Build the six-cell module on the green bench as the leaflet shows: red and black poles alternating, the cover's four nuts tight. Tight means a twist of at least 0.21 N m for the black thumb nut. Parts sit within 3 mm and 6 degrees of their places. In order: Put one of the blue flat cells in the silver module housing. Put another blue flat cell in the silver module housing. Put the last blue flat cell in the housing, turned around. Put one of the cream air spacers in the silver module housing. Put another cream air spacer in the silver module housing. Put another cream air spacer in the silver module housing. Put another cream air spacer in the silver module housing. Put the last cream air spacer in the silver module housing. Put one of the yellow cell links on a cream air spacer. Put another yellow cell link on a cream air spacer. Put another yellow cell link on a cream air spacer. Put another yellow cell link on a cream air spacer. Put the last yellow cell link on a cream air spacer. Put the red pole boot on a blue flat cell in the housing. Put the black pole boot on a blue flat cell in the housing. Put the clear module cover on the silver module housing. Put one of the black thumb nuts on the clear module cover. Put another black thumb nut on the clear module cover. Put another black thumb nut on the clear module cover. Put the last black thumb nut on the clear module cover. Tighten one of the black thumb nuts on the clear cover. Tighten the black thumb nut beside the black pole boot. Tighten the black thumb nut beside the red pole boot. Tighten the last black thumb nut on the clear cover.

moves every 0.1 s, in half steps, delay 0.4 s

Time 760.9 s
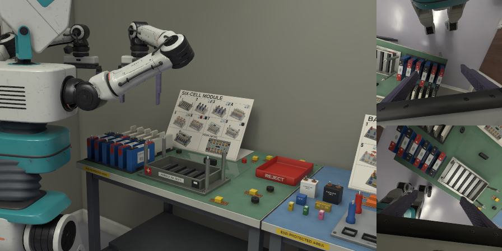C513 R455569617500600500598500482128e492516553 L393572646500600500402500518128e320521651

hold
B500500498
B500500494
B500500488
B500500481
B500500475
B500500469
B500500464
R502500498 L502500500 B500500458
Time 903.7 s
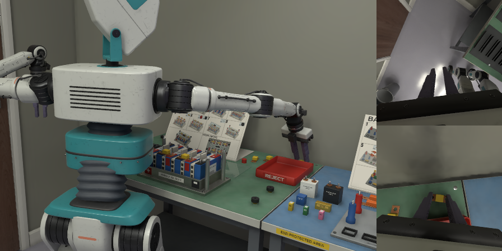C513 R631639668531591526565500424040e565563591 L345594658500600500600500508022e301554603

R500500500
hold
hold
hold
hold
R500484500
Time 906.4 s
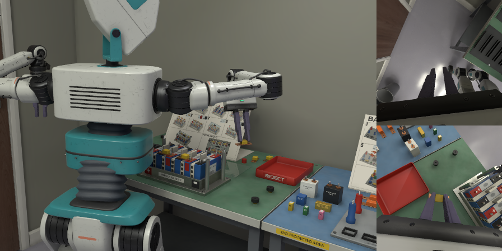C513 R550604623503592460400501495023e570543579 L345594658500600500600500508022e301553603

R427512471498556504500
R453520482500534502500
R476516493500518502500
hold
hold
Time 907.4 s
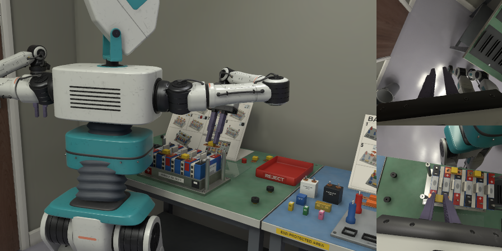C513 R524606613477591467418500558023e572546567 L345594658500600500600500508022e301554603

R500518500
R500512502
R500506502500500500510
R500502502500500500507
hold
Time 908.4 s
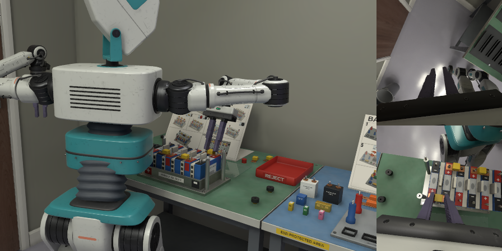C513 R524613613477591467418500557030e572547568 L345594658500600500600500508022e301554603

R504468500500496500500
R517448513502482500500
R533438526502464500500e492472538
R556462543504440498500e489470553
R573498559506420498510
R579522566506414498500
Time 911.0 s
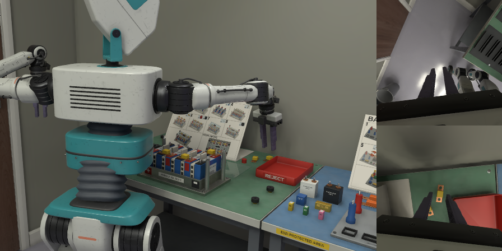C513 R595629680515598514567500426040e562553600 L345594658500600500600500508022e301554603

R504508500
R508518500498500498500
R506532500
R502544502
R500542500
R500530500
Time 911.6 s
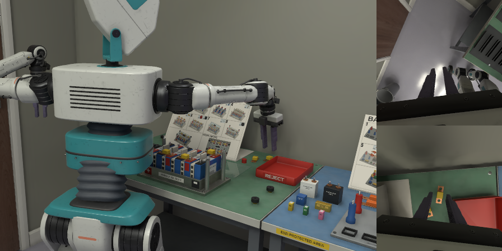C513 R596631679515598514567500425040e562554600 L345594658500600500600500508022e301554603

R500518500
R500510500
R500504500
hold
R500500500500500500460
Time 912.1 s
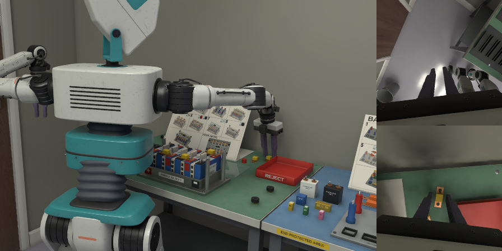C513 R597640679516598513567499426040e560558602 L345594658500600500600500508022e301554603

hold
hold
hold
hold
hold
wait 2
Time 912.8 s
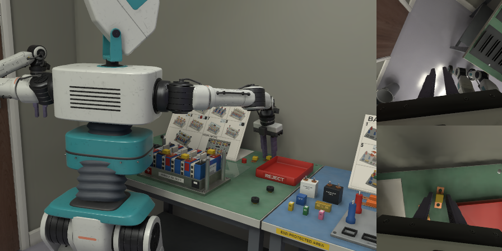C513 R597641680516598513567499426021e560559602 L345594658500600500600500508022e301554603

R498484500
R494466496500502500500
R475448483500512500500e520462467
R450440468500522502500
R428448457500530502500
R417462450500536502500
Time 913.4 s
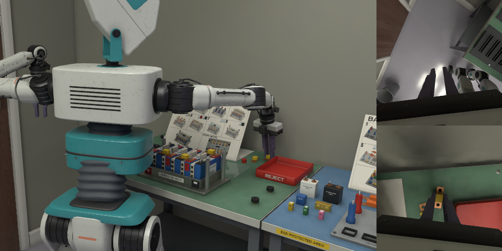C513 R596638679516598513566499425021e561557601 L345594658500600500600500508022e301554603

R411472446498538502500
R409476444498538502500
R409476446498540502500
R409476446498540502500
R407476446498540502500
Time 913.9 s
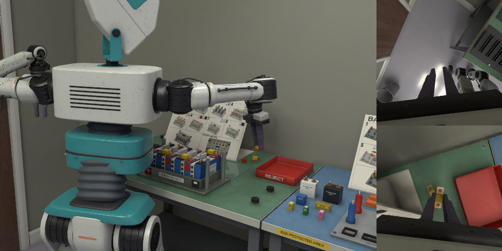C513 R577625668519598509542500409021e568548587 L345594658500600500600500508022e301553603

R407478444498540502500e498488502
R407476444498538502500e496484506
R407476444498538502500e495486512
R407476446498540502500e491486520
R407476446498540502500
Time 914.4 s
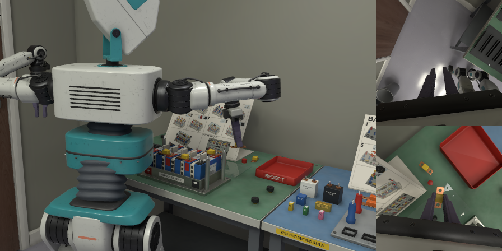C513 R550618651521598501502501400021e569545583 L345594658500600500600500508022e301553603

R407476444498540502500
R405476444498540500500
R407478448498538500500
R414478452498536502500
R434484461498528502500
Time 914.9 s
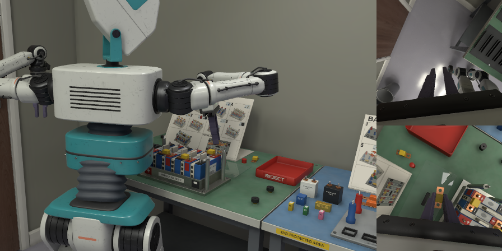C513 R525611636520598494466501406021e567541588 L345594658500600500600500508022e301554603

R457490474498518502500
R477496489
hold
R498500500
hold
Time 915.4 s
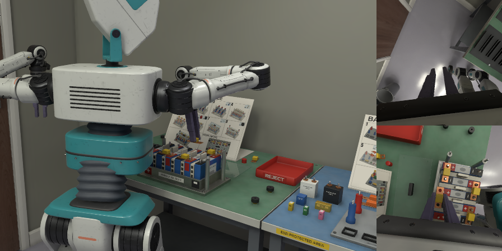C513 R508607626518598489444500417021e562537597 L345594658500600500600500508022e301554603

R500500500500502500500
R502510500
R502520498e504504498
R500524498e502502500
R498522500502500500500
R500520500
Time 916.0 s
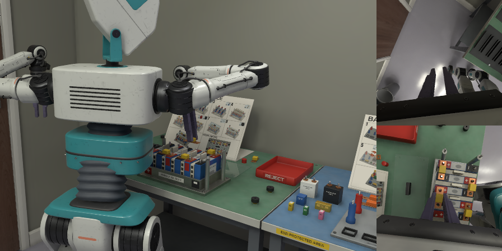C513 R507608626517598488442500418021e561538598 L345594658500600500600500508022e301554603

R500518500
R500512500
R500508500500500500511
R500506500
hold
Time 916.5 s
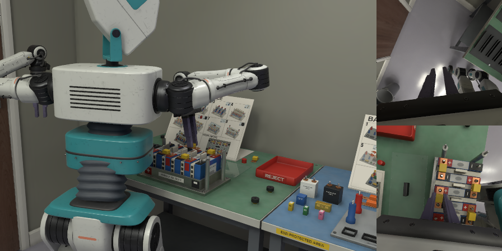C513 R507614626517598488442500418021e562539598 L345594658500600500600500508022e301554603

hold
hold
hold
R500484500
R502466502
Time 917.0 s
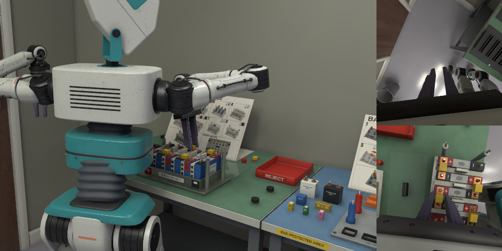C513 R507615626517598488442500418032e562540598 L345594658500600500600500508022e301554603

R512444509500492500500
R529432519498480498508
R554452535498464496500
R575482550498450494500
R587504556498442492500
R589514558498440492500e515508471
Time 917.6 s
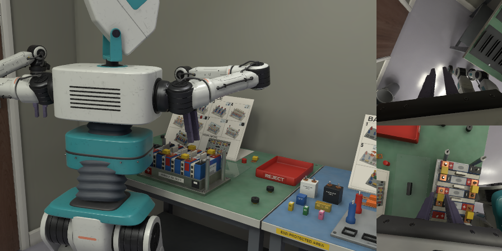C513 R510604628518598489448500414032e562536596 L345594658500600500600500508022e301554603

R587518560500440492500e513512473
R587516560502440490500e515516471
R587518560502440490500e515516469
R587518562504440492500e514518465
R585518562506440492500e512516465
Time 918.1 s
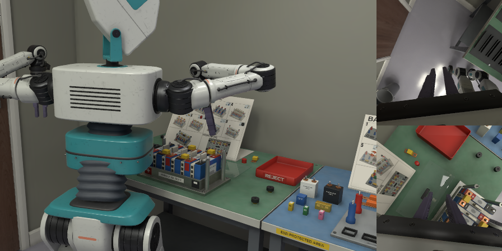C513 R533603643527596499499500400040e566539588 L345594658500600500600500508022e301554603

R583518562506440492500
R583516562506440494500
R581520562506440494500
R575534558508444494500
R565550551506452496500
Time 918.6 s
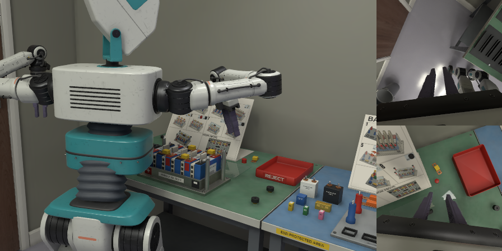C513 R556608660529594518553500415040e570543580 L345594658500600500600500508022e301554603

R552566540506462496500
R537574530506470498500
R525562521504480498500
R515540513504488498500
R506520506502494500500
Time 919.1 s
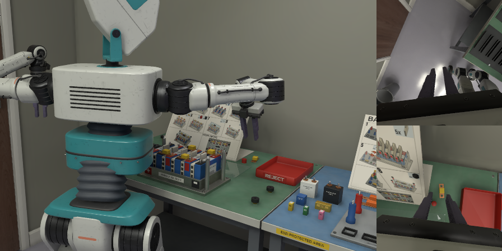C513 R576621674519592534588500452040e571548577 L345594658500600500600500508022e301554603

hold
R500500502
hold
R500502500
R502508500
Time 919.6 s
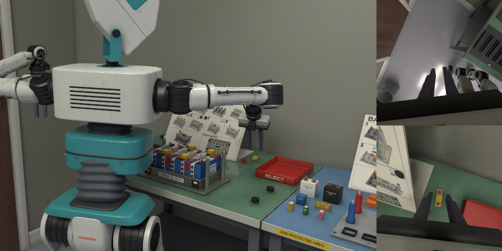C513 R579629677516592537591500459040e570552578 L345594658500600500600500508022e301554603

R504518500500498498500
R504532502
R502544502502500500500e498506508
R500542500
R498530498
R500520498
R500510500
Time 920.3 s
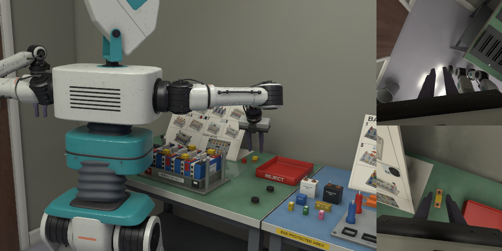C513 R580634677517591537592499460040e570553580 L345594658500600500600500508022e301554603

R500504500
hold
R500500500500500500460
hold
hold
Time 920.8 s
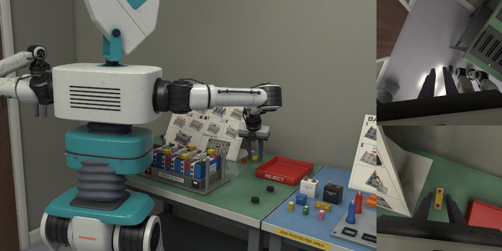C513 R580641677517591538592500460040e570554581 L345594658500600500600500508022e301553603

hold
hold
hold
hold
hold
R500486500
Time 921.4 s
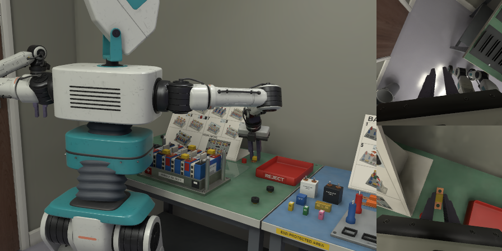C513 R580641677517591538592500460021e570554581 L345594658500600500600500508022e301553603

R496468498500502500500
R486442495500508500500
R473420489500516500500
R465410486498520500500
R461410484498522500500
R453418482498528502500
R443430477498534502500
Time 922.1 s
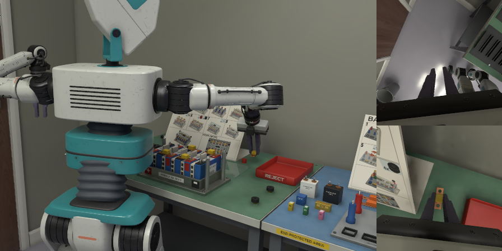C513 R577629676519591537589500454021e571551578 L345594658500600500600500508022e301553603

R426454469500542500500e491474526
R414478464500548500500e486476541
R408492460498552500500e481480555
R406498460498554502500
R404498461498554502500
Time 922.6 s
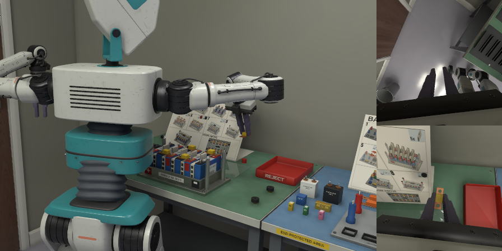C513 R562609670529591530571500430021e570545579 L345594658500600500600500508022e301553603

R404500459498552500500
R404500459498552500500
R404500459498554502500e447474573
R402498459500554502500e439454567
R402498459500552502500e433452561
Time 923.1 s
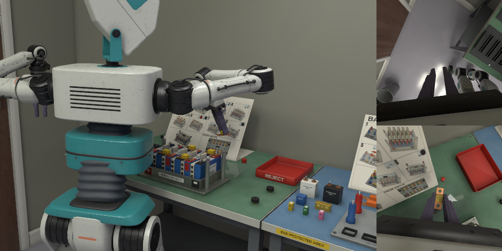C513 R536607659540591512529500404021e562540597 L345594658500600500600500508022e301554603

R402498459498552502500e432454553
R404498461500554502500e434468547
R404498463500552502500e440486543
R410498464500548502500e448496537
R433500473500536502500
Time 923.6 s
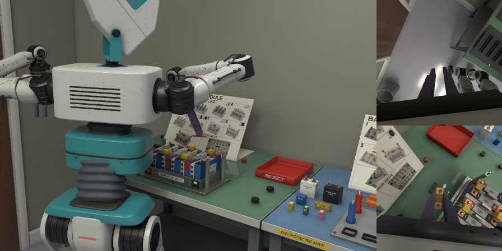C513 R510607647540591491479500402021e545530615 L345594658500600500600500508022e301553603

R457500484500524502500
R480500491
hold
hold
hold
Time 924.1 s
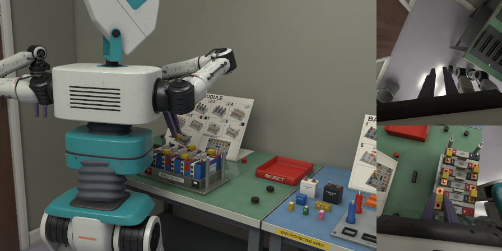C513 R489606639534591477444500417021e533528623 L345594658500600500600500508022e301554603

R500510502500502500500
R500522502
R500524502
R500522502
R500520500
R500518500
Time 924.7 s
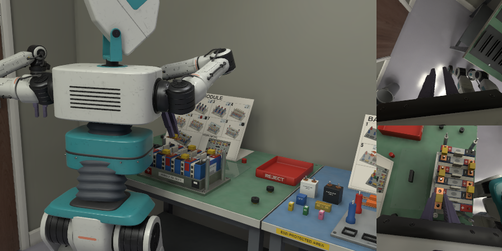C513 R488608639533591477442500418021e533529624 L345594658500600500600500508022e301554603

R498514502
R498510502500500500511
hold
R498504500
hold
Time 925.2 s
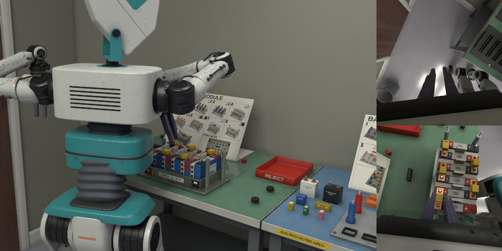C513 R489614639533591476442500418021e532532625 L345594658500600500600500508022e301554603

hold
hold
hold
R500486500
R500474500
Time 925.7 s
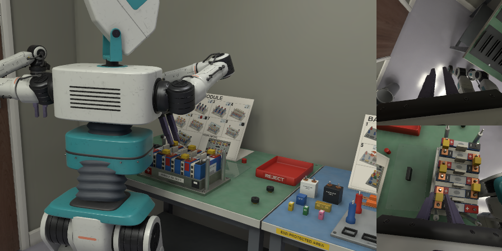C513 R488615639533591476442500418032e532532625 L345594658500600500600500508022e301554603

R500470500
R500472500
R500484500
hold
hold
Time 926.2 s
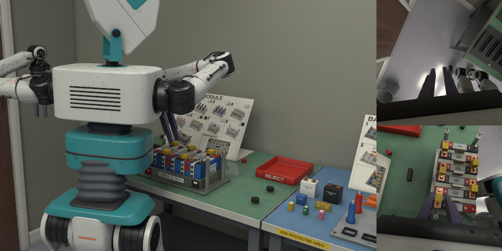C513 R488609639533591477442500418032e533530625 L345594658500600500600500508022e301554603

B500500499
B497500489
B494500472
R502498498 L502498500 B491500460
B491500459
R502500500 B493500469
